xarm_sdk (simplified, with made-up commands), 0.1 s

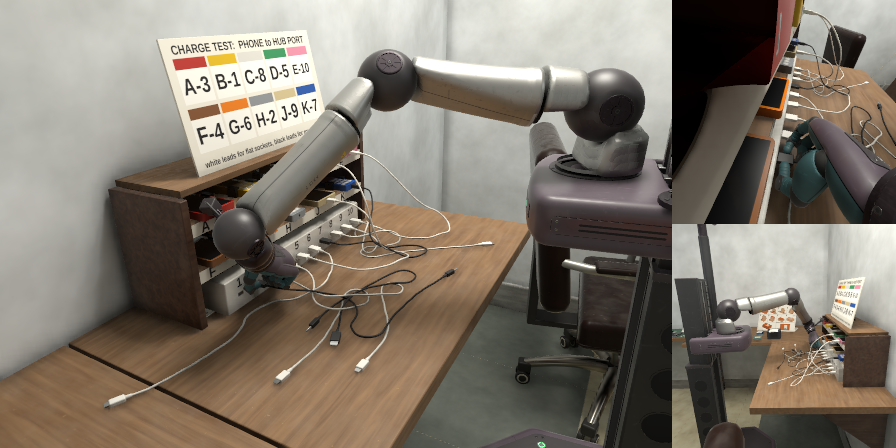R 608 225 24, 45 -14 -88, -28 -96 1, 4, tips 15 34 106, 18 61 108, 6 45 63, -10 43 56, -22 42 51. Base. Camera 111 922 479, 40 -84 -37, -91 -41 -5
arm.set_servo_cartesian([608.0, 225.0, 24.0, 179.6, -27.9, -16.2])
arm.set_gripper_position(33)
arm.move_thumb(14.8, 34.1, 105.9)
arm.move_index(18.0, 60.6, 108.1)
arm.move_middle(6.5, 45.0, 62.5)
arm.move_ring(-9.8, 42.6, 56.0)
arm.move_little(-21.6, 42.1, 51.3)
base.move(0.0, 0.0, 0.0)

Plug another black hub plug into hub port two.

arm.set_servo_cartesian([608.0, 224.9, 23.9, 179.5, -27.8, -16.2])
arm.set_gripper_position(0)
arm.move_thumb(21.5, 55.6, 93.0)
arm.move_index(23.1, 40.1, 93.7)
arm.move_middle(6.5, 44.2, 63.2)
arm.move_ring(-9.9, 42.7, 55.6)
arm.move_little(-21.6, 42.3, 51.1)
base.move(0.1, 0.0, 0.0)
